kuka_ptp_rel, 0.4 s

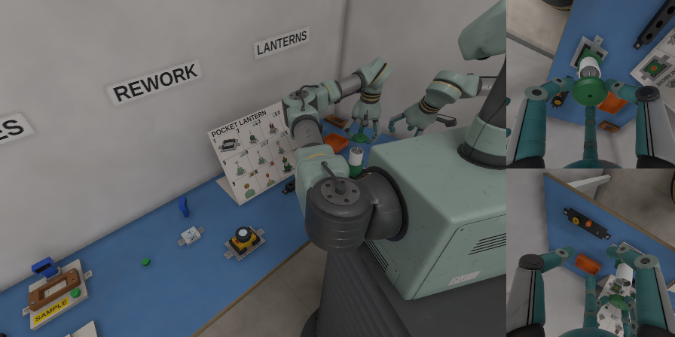R joints 88 59 -83 134 -150 110 108, 466 -271 192, 46 -5 -89, -29 93 -21, 55, tips 0 -36 147, 30 18 147, -31 17 147. L joints 91 -6 -83 74 -136 117 126, 504 -125 188, 9 -1 -100, 7 100 0, 50, tips 0 32 146, 29 -17 146, -28 -16 146. Torso joints 359. Base. Camera -207 374 717, 77 -10 -63, -21 -97 -10

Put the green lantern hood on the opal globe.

R: PTP_REL {A1 -0.09, A2 0.18, A3 0.06, A4 -0.02, A5 0.07, A6 -0.18, A7 -0.07}
R: GRIP(55.0)
L: PTP_REL {A1 -0.05, A2 -0.26, A3 -0.09, A4 -0.40, A5 -0.02, A6 -0.11, A7 -0.08}
L: GRIP(35.0)
